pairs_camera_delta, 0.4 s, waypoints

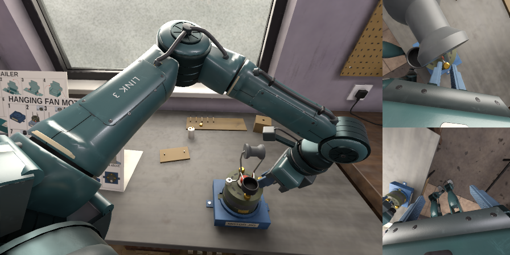R 396 169 177, 0 79 62, 57 51 -65, 110. L 191 136 445, -27 55 79, 72 -43 55, 21. Base. Camera 526, 0 -79 -61

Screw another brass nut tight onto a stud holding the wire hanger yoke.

R: position x=+1 y=+0 z=+0 | L: position x=+2 y=-3 z=+5 rotation rx=-0.1 ry=-42.1 rz=-32.4 | base forward=+0 left=+0 turn_left=+0.0
